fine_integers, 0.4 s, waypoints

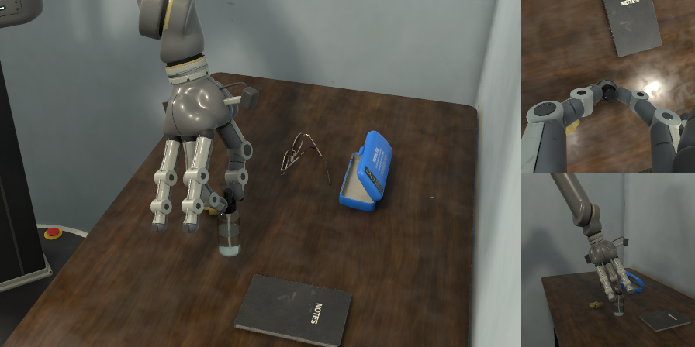R 583 305 839, 39 10 -92, 44 -89 9, 16, tips 0 -20 176, 30 117 164, 0 19 178, -30 117 164. Camera 1334 -64 1444, -72 41 -56, 49 87 1
58324,30539,83862,-29804,-7266,-6451,1625,0,-2011,17555,3034,11665,16365,0,1945,17762,-3034,11668,16363

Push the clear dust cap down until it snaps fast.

58358,30584,83567,-29597,-7144,-6418,93,0,-1526,17407,3034,11660,16370,0,1133,17519,-3034,11663,16368
